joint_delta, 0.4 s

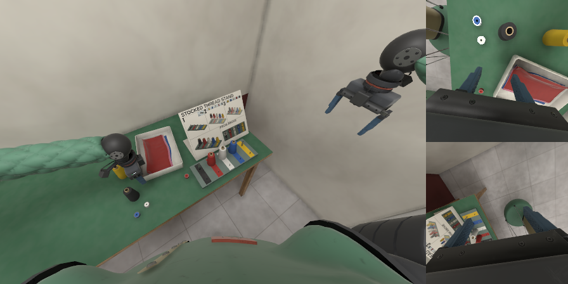R joints 94 99 -82 136 98 -98 110, 442 -515 413, 0 0 -100, -95 -30 0, 110. L joints 77 67 -101 139 68 -79 10, 473 264 159, 0 0 -100, 90 43 0, 64. Torso joints 791. Base. Head -8 50. Camera 134 -12 746, 63 -9 -77, -14 -99 0

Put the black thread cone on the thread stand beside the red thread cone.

R499499499498499500500500 L478599478500470541414500 B500500500
